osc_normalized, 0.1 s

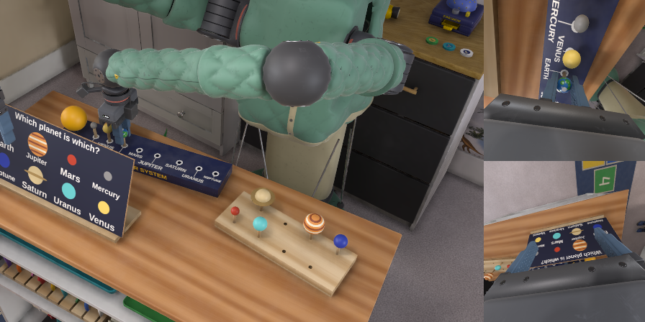R 816 -351 304, 0 0 -100, 0 -100 0, 110. L 503 -296 66, 0 0 -100, -99 -13 0, 24. Camera 1276 412 985, -65 -30 -70, -47 88 5

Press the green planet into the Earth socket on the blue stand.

[0.000, 0.000, 0.000, 0.000, 0.000, 0.000, -1.00, 0.000, 0.000, 0.000, 0.000, 0.000, 0.000, 0.33]
